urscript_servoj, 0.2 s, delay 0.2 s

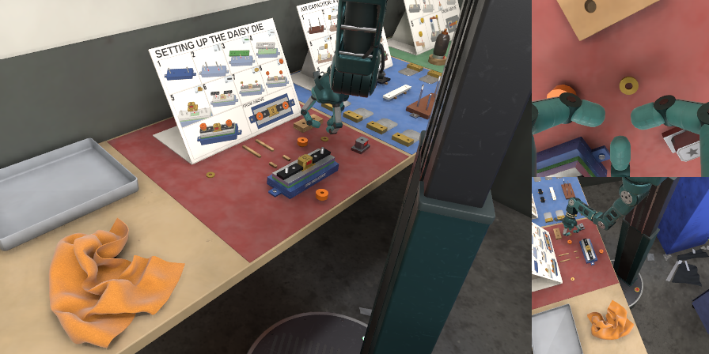R joints 90 17 70 40 -92 85, 153 -383 45, 0 2 -100, -100 -9 0, 26, tips 0 -24 135, 17 10 135, -18 11 134. Torso joints 828. Base. Camera 24 685 656, 22 -78 -59, -96 -29 3
servoj([1.5629, 0.2964, 1.2251, 0.6939, -1.5990, 1.4869])
rq_move(209)
set_thumb([0.000, -0.024, 0.135])
set_index([0.017, 0.010, 0.135])
set_middle([-0.018, 0.011, 0.134])
set_torso([0.828])
set_base([0.000, 0.000, 0.0000])

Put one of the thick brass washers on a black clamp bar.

servoj([1.5571, 0.3754, 1.0193, 0.6933, -1.4960, 1.3930])
rq_move(200)
set_thumb([0.000, -0.024, 0.137])
set_index([0.020, 0.012, 0.137])
set_middle([-0.020, 0.012, 0.136])
set_base([0.000, 0.000, -0.0002])
